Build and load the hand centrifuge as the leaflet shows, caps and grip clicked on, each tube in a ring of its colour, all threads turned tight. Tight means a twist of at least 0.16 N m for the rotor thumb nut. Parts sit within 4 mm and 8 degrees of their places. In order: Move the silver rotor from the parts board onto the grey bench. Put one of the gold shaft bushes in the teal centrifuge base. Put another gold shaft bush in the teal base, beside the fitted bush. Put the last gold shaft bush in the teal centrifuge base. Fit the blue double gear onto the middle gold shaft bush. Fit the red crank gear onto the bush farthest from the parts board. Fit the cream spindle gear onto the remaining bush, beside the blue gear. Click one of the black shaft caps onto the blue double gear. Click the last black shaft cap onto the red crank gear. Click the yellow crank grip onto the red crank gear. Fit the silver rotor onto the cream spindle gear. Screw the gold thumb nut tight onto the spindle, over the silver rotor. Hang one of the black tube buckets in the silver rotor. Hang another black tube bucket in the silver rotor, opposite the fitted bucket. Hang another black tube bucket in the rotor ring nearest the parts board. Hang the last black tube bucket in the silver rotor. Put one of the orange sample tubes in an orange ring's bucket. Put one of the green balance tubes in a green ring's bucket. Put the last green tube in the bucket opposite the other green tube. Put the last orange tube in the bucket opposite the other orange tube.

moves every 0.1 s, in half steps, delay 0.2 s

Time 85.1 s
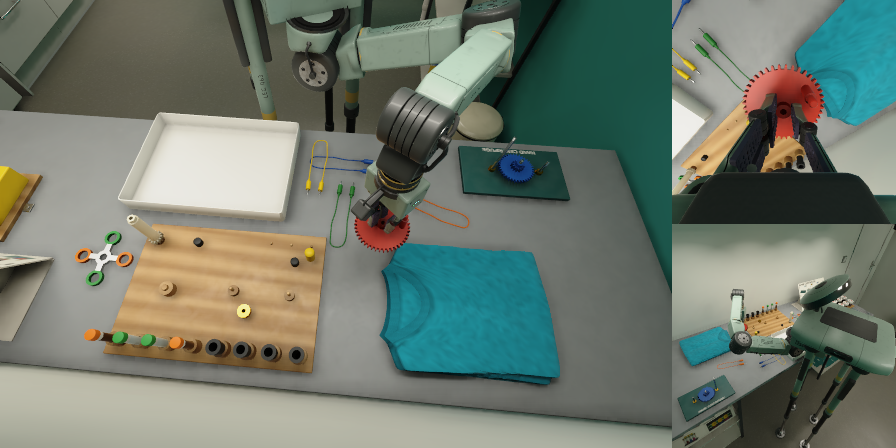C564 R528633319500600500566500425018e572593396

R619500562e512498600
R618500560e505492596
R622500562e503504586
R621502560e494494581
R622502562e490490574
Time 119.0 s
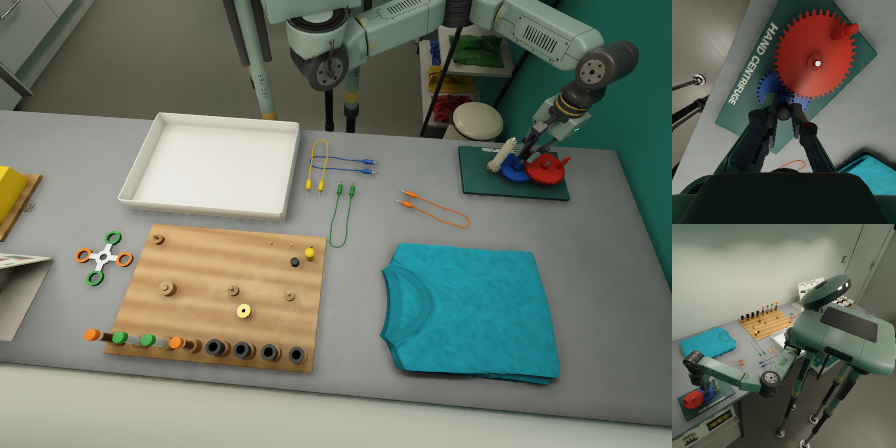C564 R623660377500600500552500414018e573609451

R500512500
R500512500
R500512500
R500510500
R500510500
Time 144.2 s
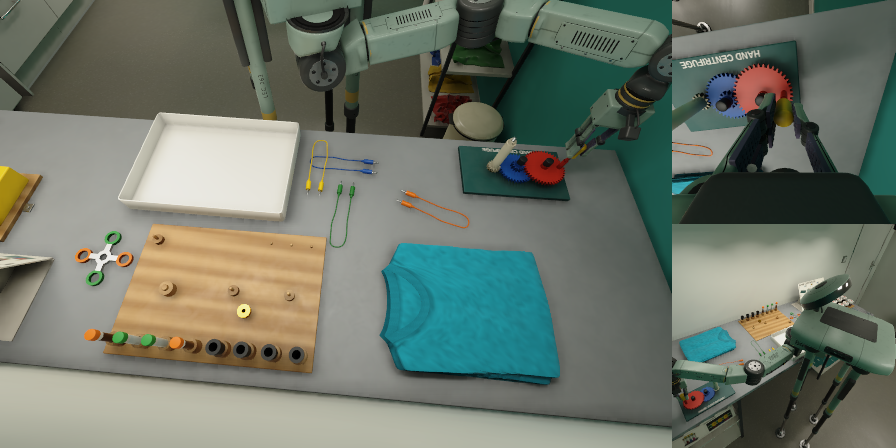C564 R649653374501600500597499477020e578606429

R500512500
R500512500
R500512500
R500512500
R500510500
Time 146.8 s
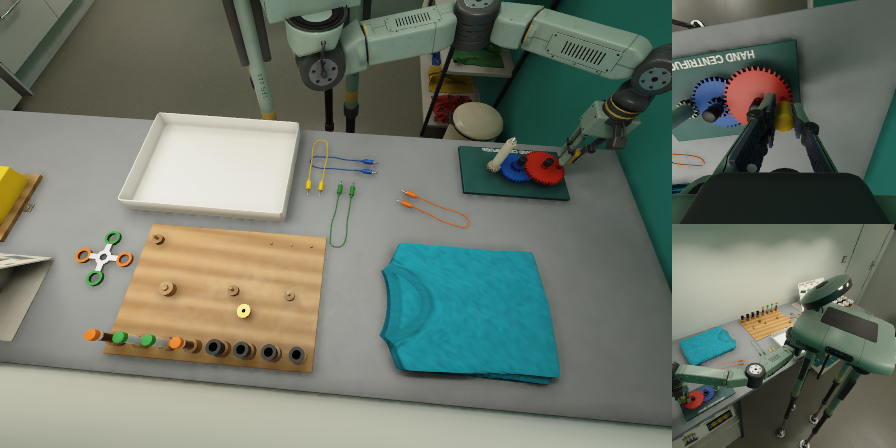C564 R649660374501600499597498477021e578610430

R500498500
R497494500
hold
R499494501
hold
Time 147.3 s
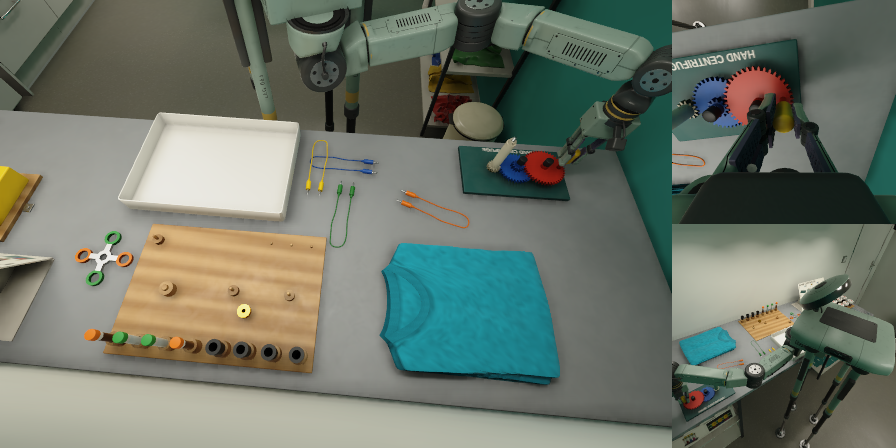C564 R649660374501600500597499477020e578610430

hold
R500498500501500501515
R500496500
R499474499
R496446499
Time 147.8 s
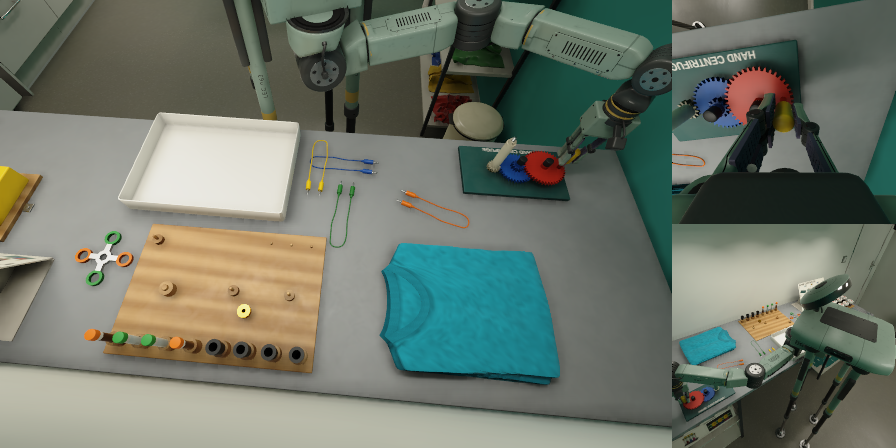C564 R649659374501600500597499477027e578609430

R484418497
R466410493500502500540
R427418485
R388438477499504501500
R363464473499506501500
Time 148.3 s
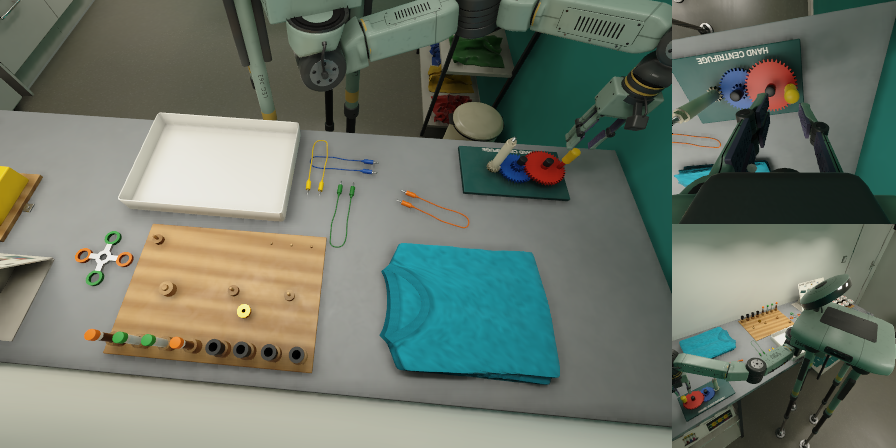C564 R641640373501600500597499477045e576599432

R356484472500508503500
R348496471500508503500
R344500470500508503500
R344502470500508503500
R350502470502508504500
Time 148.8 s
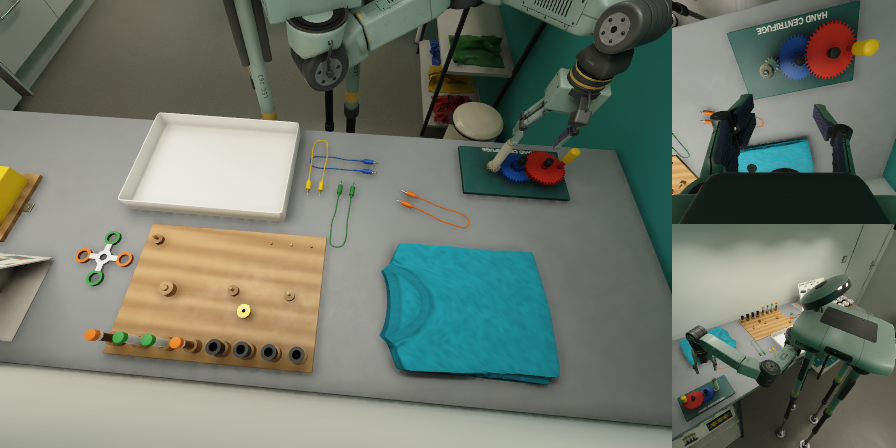C564 R602634365502600500595498470075e570594448

R348502468500510506500
R348500468499510504500
R347500470500510503500
R345502468500512503500
R348502468499512504500e518498438
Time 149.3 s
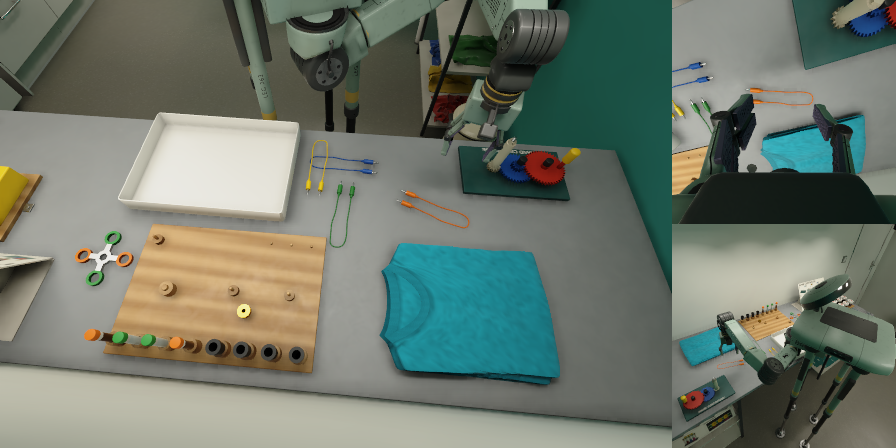C564 R561634357502600501592499462075e568589446

R348500468499512504500e520500421
R348500468500512503500e512486406
R348500468500512503500e510490385
R343500468500512503500e510508355
R345502468499512504500e496516337
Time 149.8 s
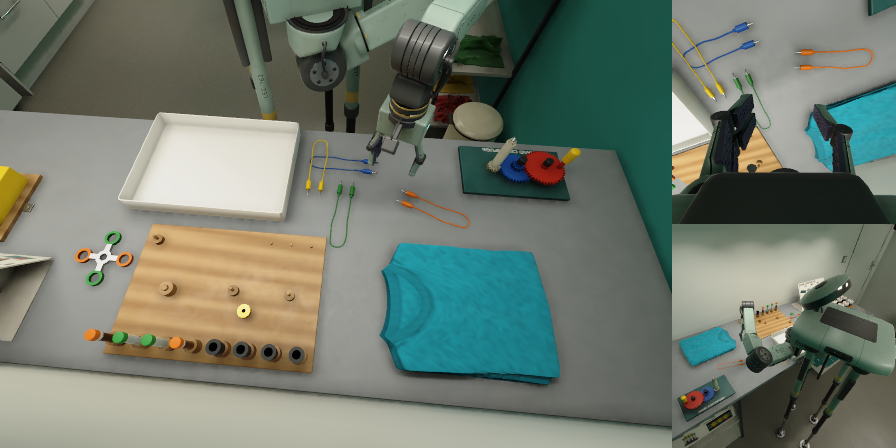C564 R517634348501600500587499451075e571585423

R350502470499512504500e472500340
R347500470500512503500e448480345
R347500470500512503500e430486345
R350500470500512503500e416500346
R351500468500512503500e403508353
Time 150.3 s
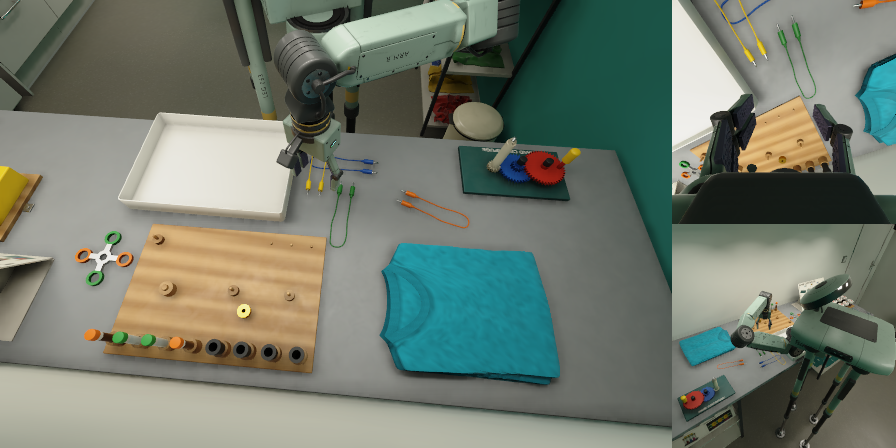C564 R477634341501600501581500442075e561583381

R354500471499512504500e392524363
R350500470499512504500e379530375
R347500470500510503500e364530388
R347500470499510501500e358514415
R347502470497510503500e355500439
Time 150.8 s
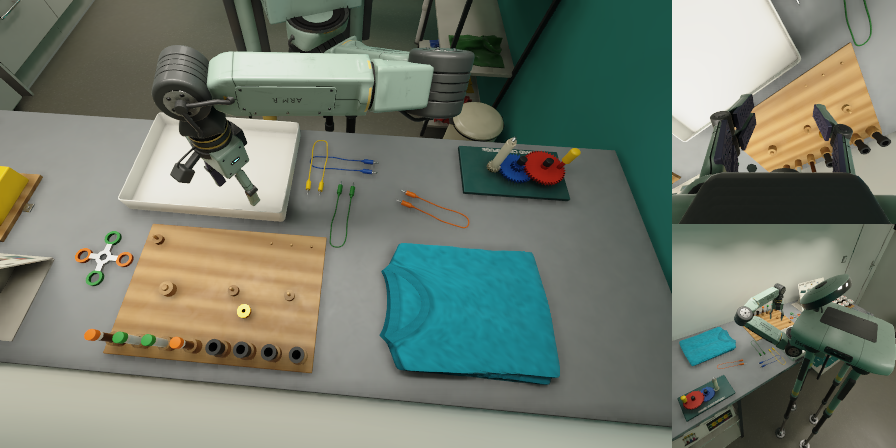C564 R442634334500600502576501435075e530587346

R344502470497510503500
R344502470499510501500
R343506468499510501500
R345512468497508503500
R345522468499508504500
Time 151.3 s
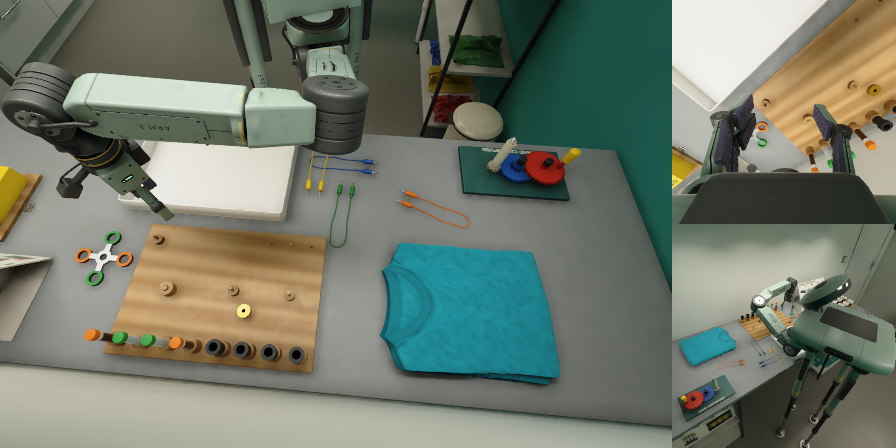C564 R402634326501600501569501428075e490587335

R350534470497508503500
R357554471497508503500
R364574474497506503500
R396596478
R427614485
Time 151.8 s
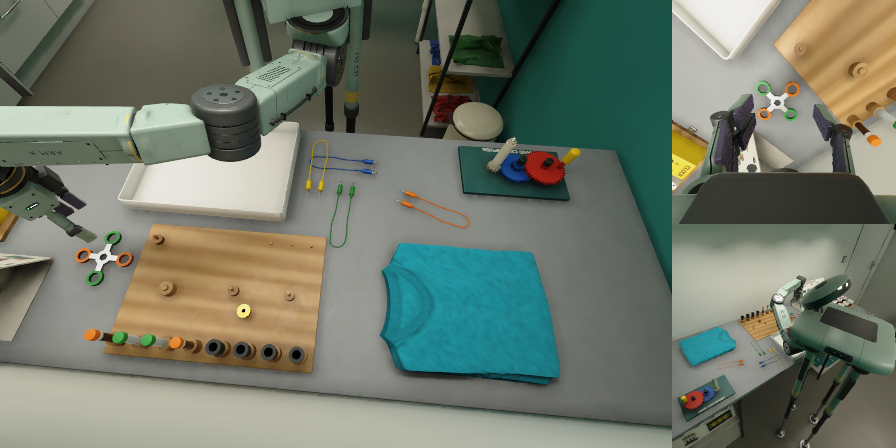C564 R363645319500600502564502424075e450597341

R461604489
R484578494
R497546497
hold
R499502499
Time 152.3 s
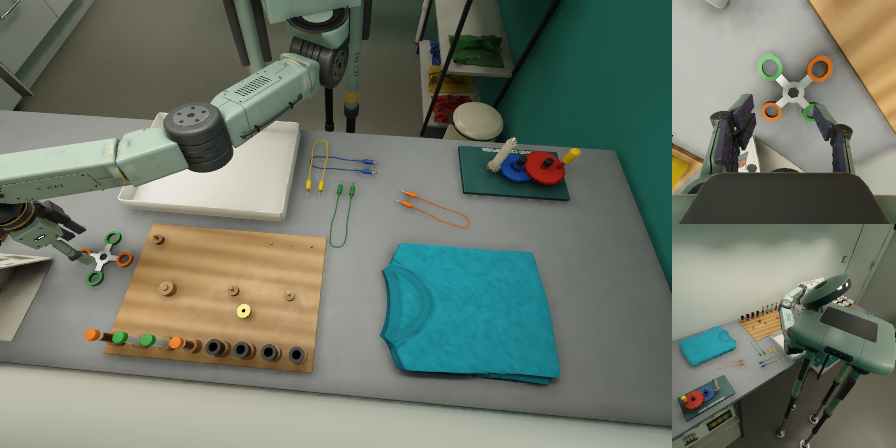C564 R353668317499600501564501423075e440610344

R499500499500502500500
hold
hold
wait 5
R507524507
R513548509499500499500
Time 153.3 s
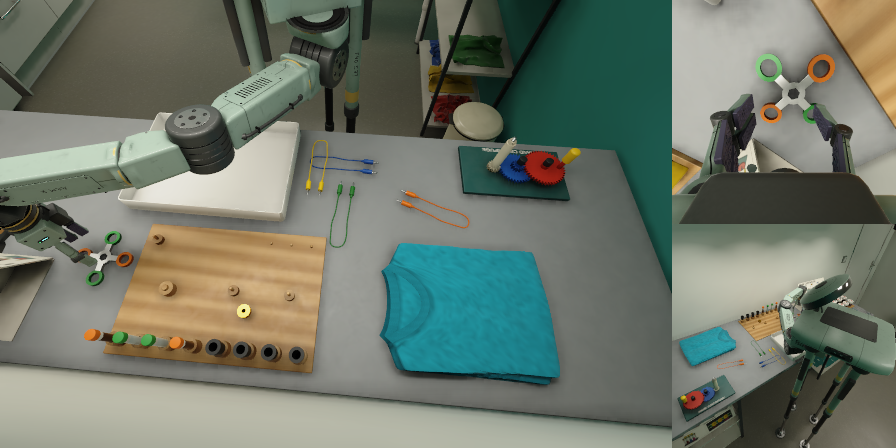C564 R353668317499600501564501423075e440610344

R512554505
R503540503
R501522501
hold
hold
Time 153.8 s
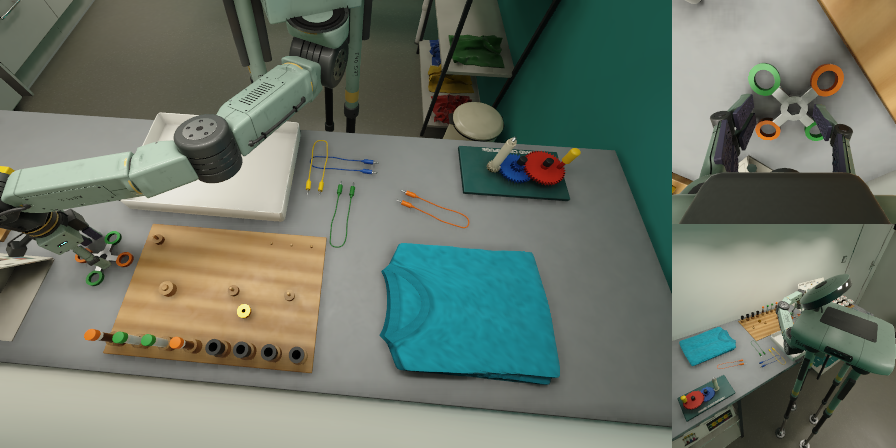C564 R355678318500600500564500423075e442614342

R500500500500500500460
R500500500500500500460
R500500500500500500460
R500500500500500500460
R500500500500500500460
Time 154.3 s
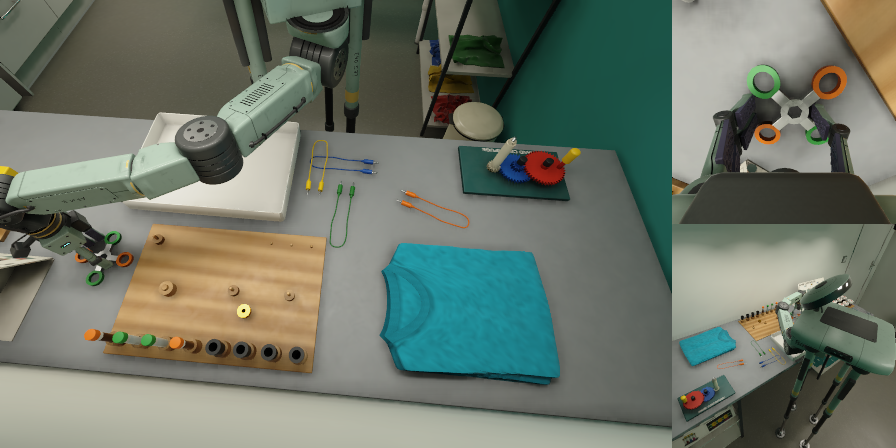C564 R355678318500600500564500423065e442614342

R500500500500500500490
R500500500500500500490
R500500500500500500490
hold
R500490500
R500480500
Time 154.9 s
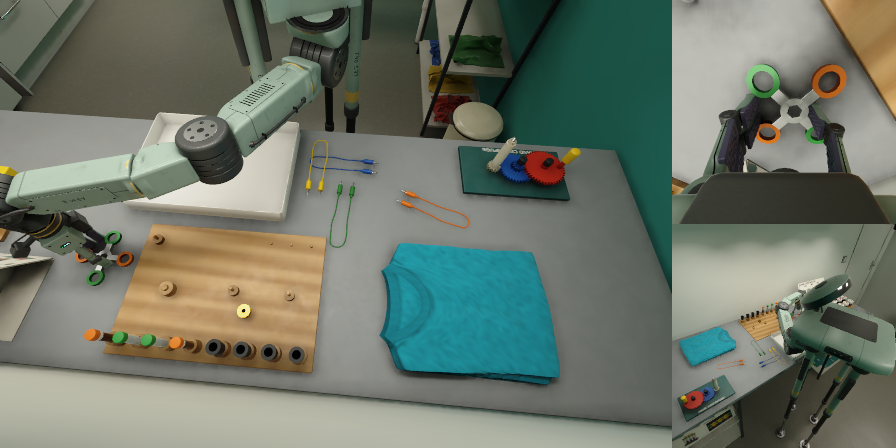C564 R355678318500600500564500423063e442614342

R500476500
R500478500
R500486500
hold
hold
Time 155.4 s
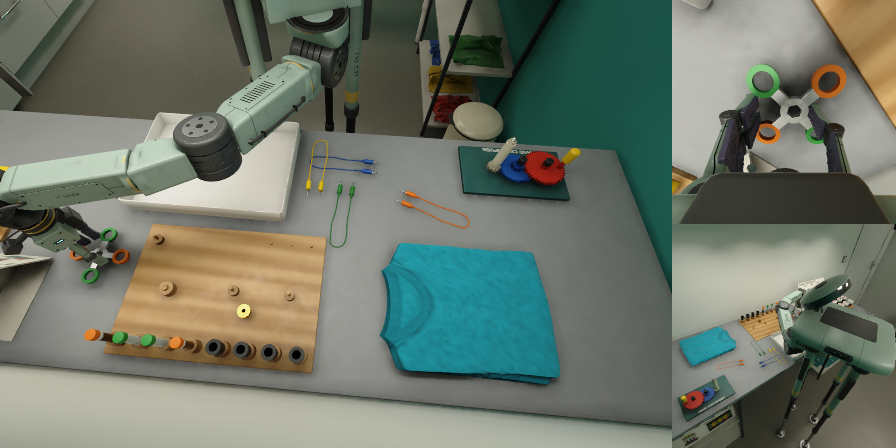C564 R355673318500600500564500423063e442612342

R503470500
R507438501
R521406503
R537390507
R563388511
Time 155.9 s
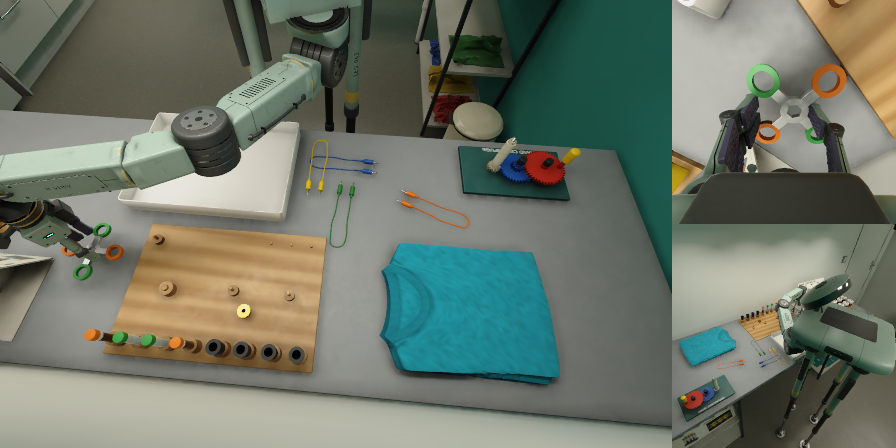C564 R358659318500600500564500423063e445606342

R586394515e585430483
R603412517
R616426521
R622444523
R629454525
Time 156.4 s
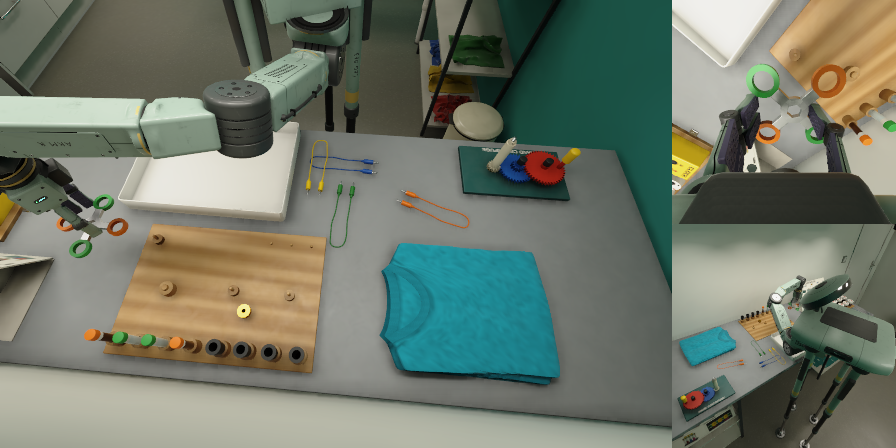C564 R383634323499600499564500423063e469589337

R633464526503500497500e624494494
R633470526e623512495
R634478524e625510508
R634484524e626504522
R636488526e625506532
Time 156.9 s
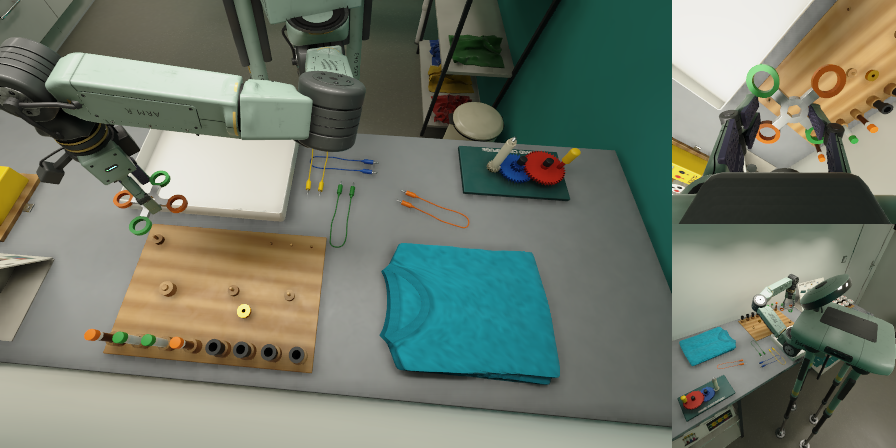C564 R415626329499600499563500423063e503586337

R635492527e624508542
R636496528e626506557
R633498529
R635500530
R639500531e616530583
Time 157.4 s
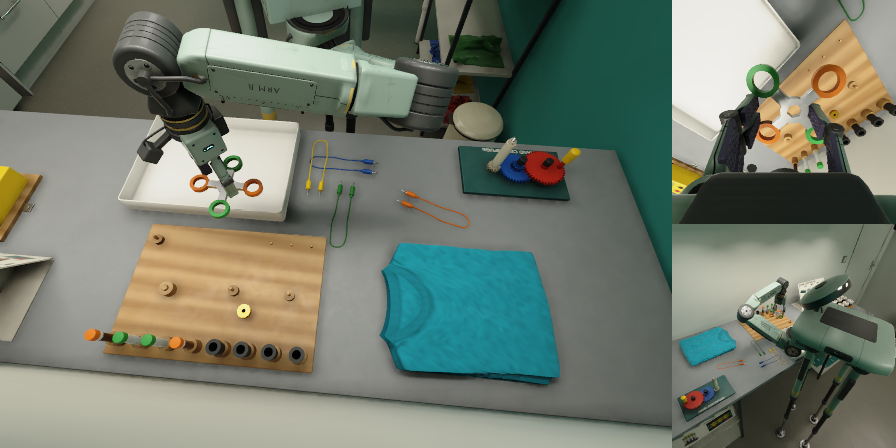C564 R451624336500600499563500423063e537588350

R636500531e608508611
R636500534e603492639
R636500534e590490654
R633500534e572496656
R635500536e555502660
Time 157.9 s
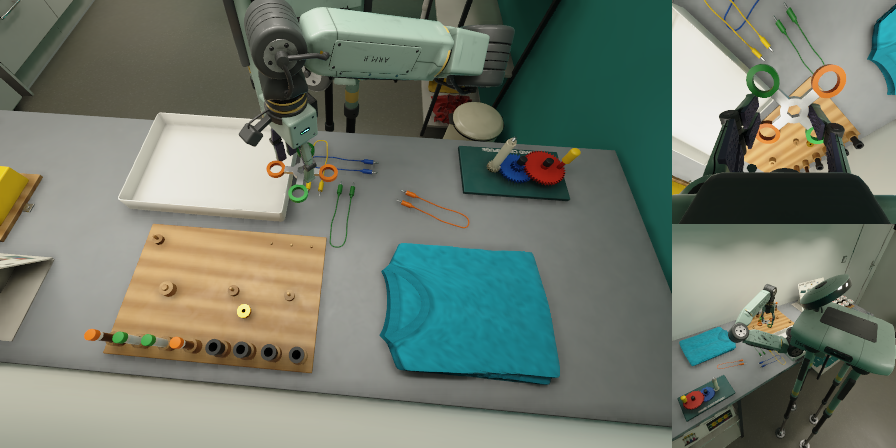C564 R491625346500600500564500423063e566591381

R635498536e537502662
R634498537e518500659
R632500538e501498651
R632500538e489496641
R632500538e481500623
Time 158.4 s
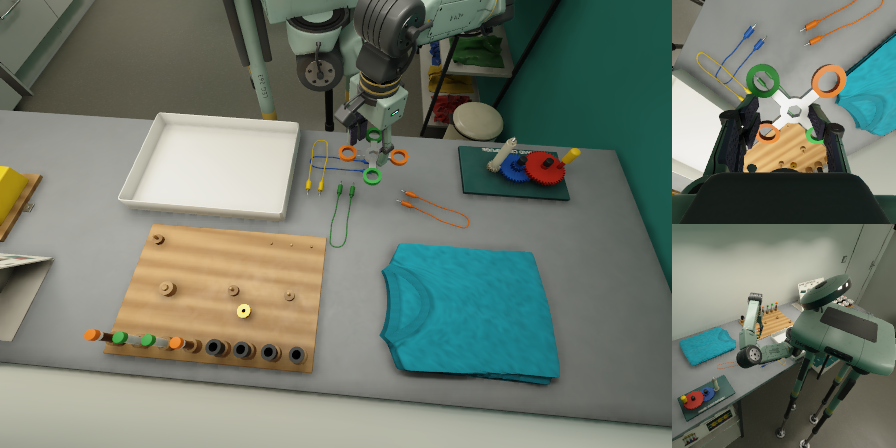C564 R523625355500600500563500423063e574592424

R634500540e473496608
R634500540e472498588
R635498541e470492575
R637500543e477504558
R635500541e477494544
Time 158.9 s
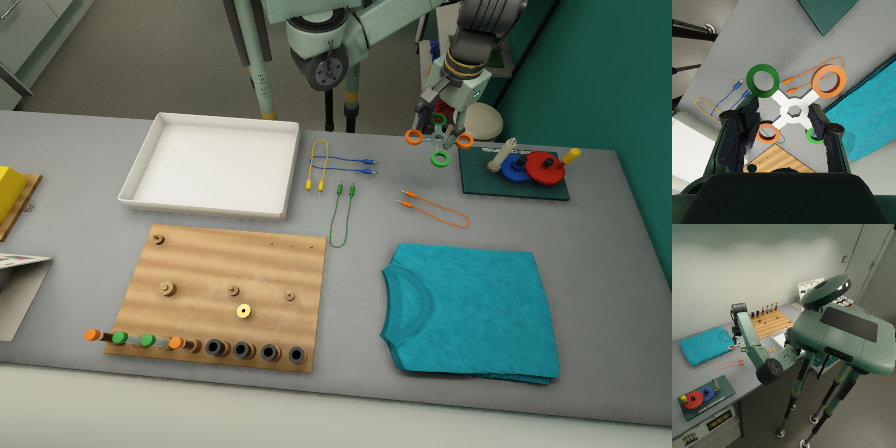C564 R562624366500600500564501423063e568591451

R635502541e482492529
R637500543e494502516
R628502540
R614512535e504510498
R588526528e497494500
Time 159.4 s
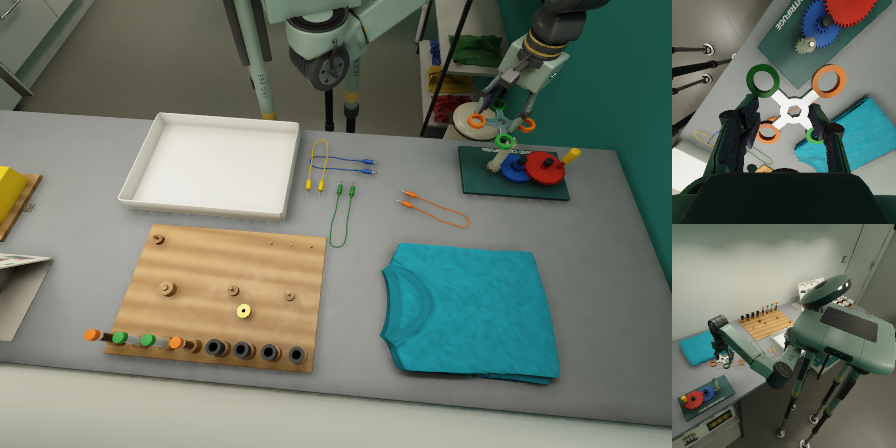C564 R593624376499600500563501423063e565592457

R550538516e496500507
R522544506e500510508
R507534501
hold
hold
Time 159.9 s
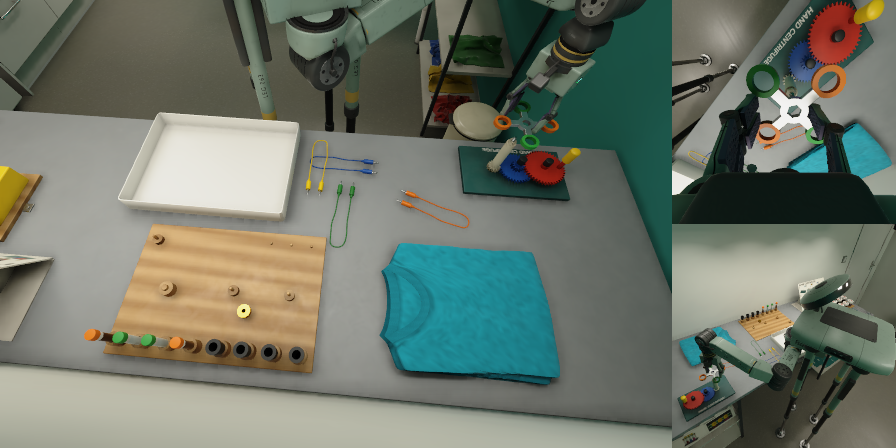C564 R605633380500600500564500423063e565594458

hold
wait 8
R500502500
R500506500500498500500
R499510501
R499512501
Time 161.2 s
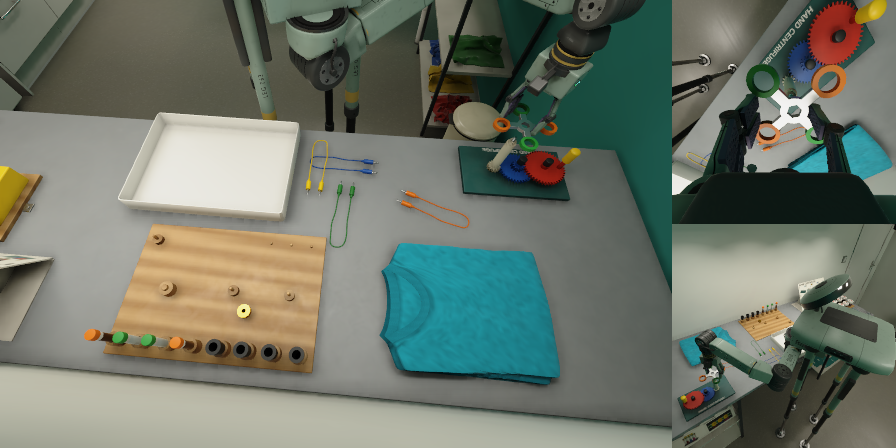C564 R605634380500600500564500423063e565594458

R500512500
R500510500
R500510500500498500500
R499510501
R499512501
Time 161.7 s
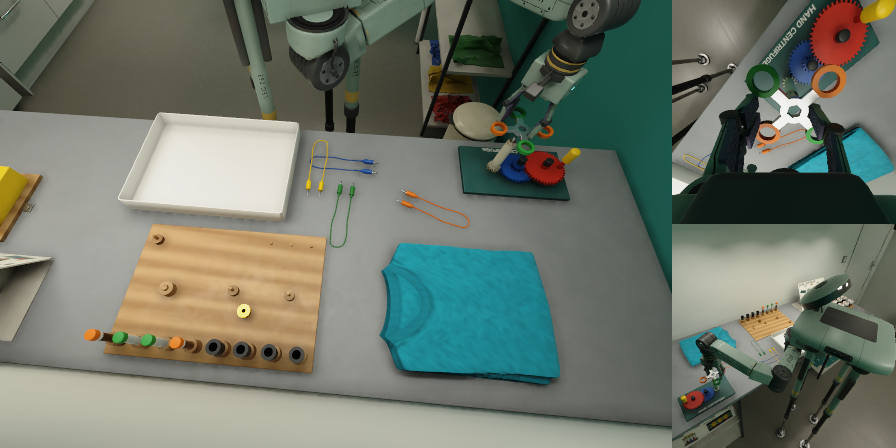C564 R605637380500600500565500424063e565595459

R501512501
R501510501
R500510500
R499512501
R500512500
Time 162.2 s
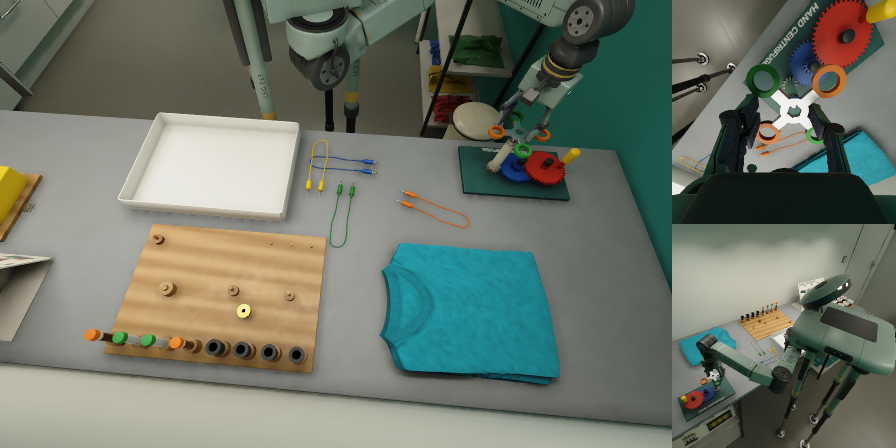C564 R605640381500600500565500424063e565597460

R500510500
R500510500
R500510500
R500510500
R500510500
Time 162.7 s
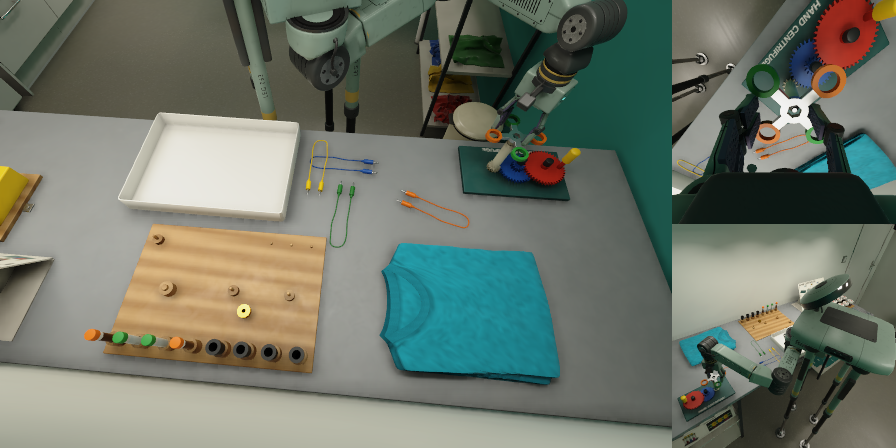C564 R605643381500600500565500424063e566598460

R500512500
R500512500
R500512500
R500510500
hold
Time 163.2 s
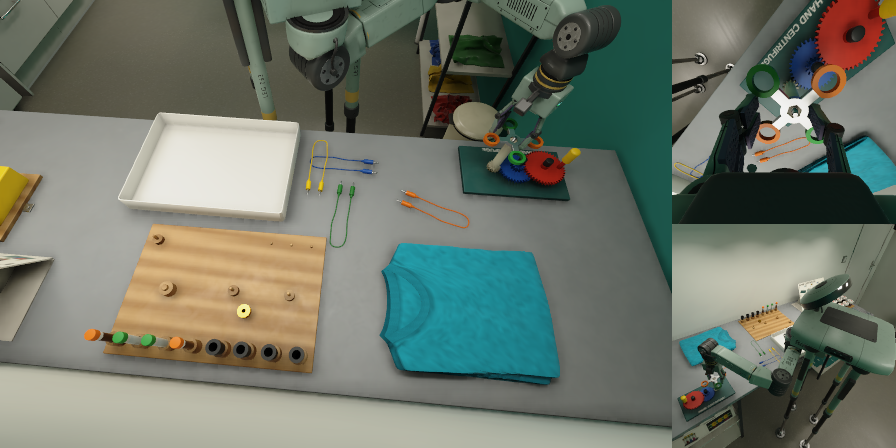C564 R605647381500600500565500424063e566600460

hold
R499502501500498500512
R499496501
R499474501
R496450499
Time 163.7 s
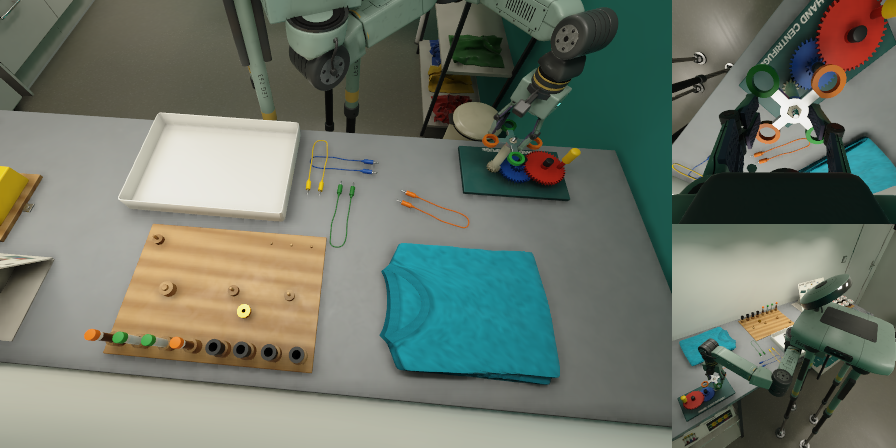C564 R605647381500600500566500425066e566600461

R478448486
R453460468500500500465
R424478450
R400492437
R387500428
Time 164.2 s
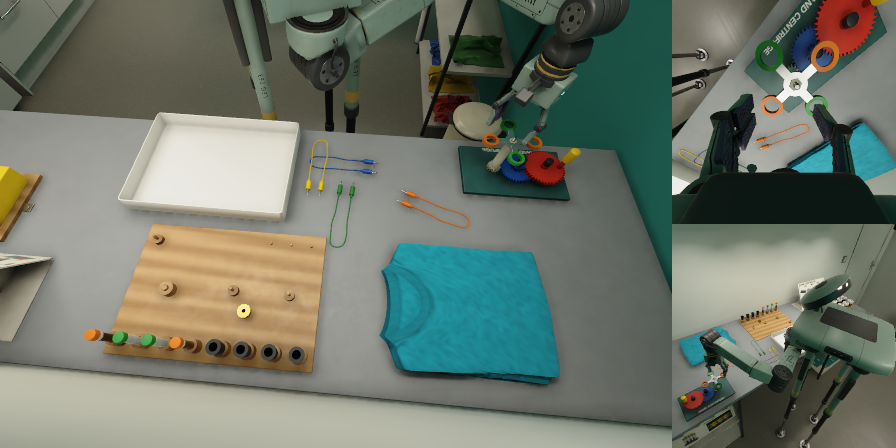C564 R593636373501600500566500425067e565594458

R383500427
R383500427e509470446
R383500427e519488434
R383500424e527502419
R387502425
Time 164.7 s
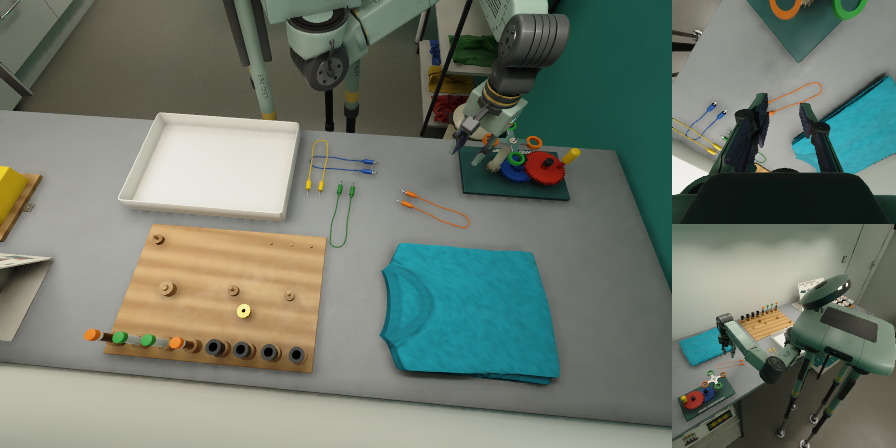C564 R565636355501600501566500425040e568588444

R386502427e520502400
R386500429e516504393
R384500425497500503500e507502382
R384500425e499506375
R384500425e486502372
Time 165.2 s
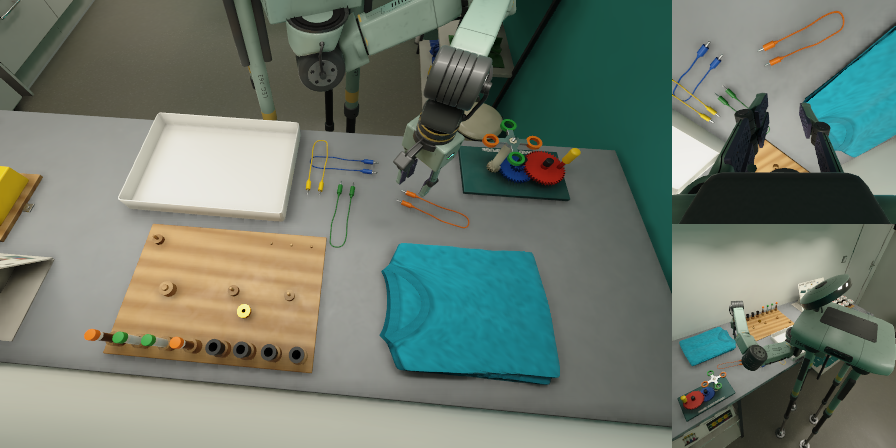C564 R534636336501600500566500425040e572587417

R384500425e476510365
R386500427e464508370
R386502427
R387500428e440496384
R386500427e433512380
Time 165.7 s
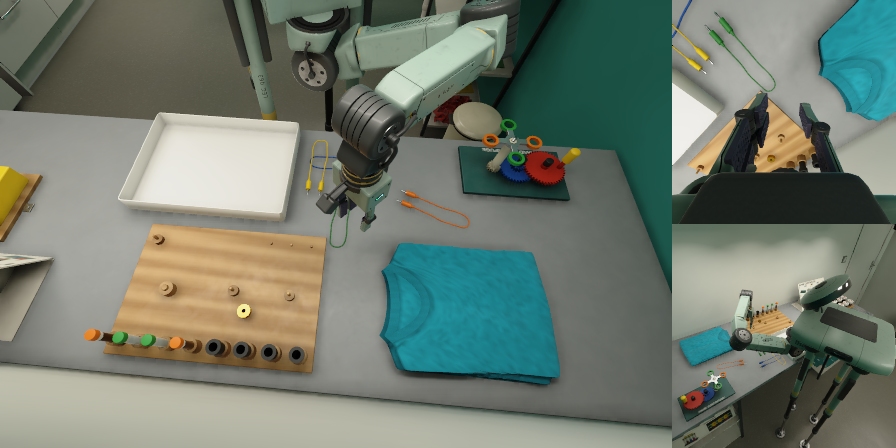C564 R500636315500600500566500425040e564587382

R384504425499498501500e422514386
R389506426e416506402
R389512429
R387522428
R392542429
